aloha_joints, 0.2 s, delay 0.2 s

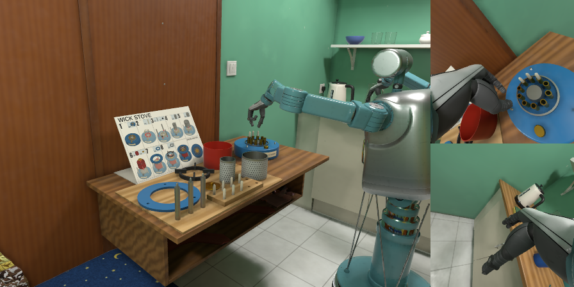R joints 113 97 -70 115 75 -90 42, 424 -521 249, 0 0 -100, 88 -48 0, 96, tips 15 -12 123, 21 106 124, 4 106 125. L joints 119 49 -101 92 68 -71 62, 644 298 180, 2 0 -100, -97 -26 -2, 11, tips 15 -28 124, 16 -65 125, 6 -43 74. Torso joints 207. Base. Camera -422 1443 538, 74 -61 -29, -63 -77 2
[2.085, 0.856, -1.768, 1.605, 1.188, -1.244, 1.085, 0.11, 0.015, -0.028, 0.124, 0.016, -0.065, 0.125, 0.006, -0.043, 0.074, 1.964, 1.702, -1.227, 2.007, 1.313, -1.578, 0.736, 1.00, 0.015, -0.012, 0.123, 0.021, 0.106, 0.124, 0.004, 0.106, 0.125, 0.207, 0.000, 0.000, 0.000]

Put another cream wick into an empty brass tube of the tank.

[2.128, 1.130, -1.752, 1.798, 1.161, -1.344, 1.102, 0.12, 0.015, -0.028, 0.124, 0.015, -0.065, 0.125, 0.006, -0.043, 0.073, 1.964, 1.701, -1.226, 2.007, 1.313, -1.579, 0.735, 1.00, 0.015, -0.012, 0.123, 0.021, 0.106, 0.124, 0.004, 0.106, 0.125, 0.207, 0.000, 0.000, 0.000]
